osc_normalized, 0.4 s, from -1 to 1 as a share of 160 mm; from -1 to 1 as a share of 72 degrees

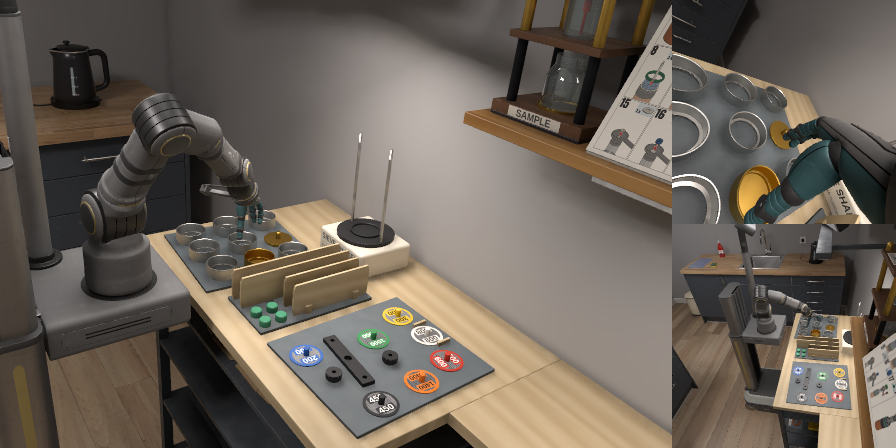R 402 87 953, 0 1 -100, 79 61 0, 81, tips 13 -10 103, 20 89 104, 5 90 105. Base. Camera -255 -1155 1663, 54 72 -44, 82 -56 8

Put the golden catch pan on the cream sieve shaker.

[0.071, -0.083, -0.209, -0.002, 0.004, 0.022, -1.00, 0.000, 0.000, 0.000, 0.000, 0.000, 0.000, 0.000, 0.000, 0.000, 0.000, 0.000, 0.000]
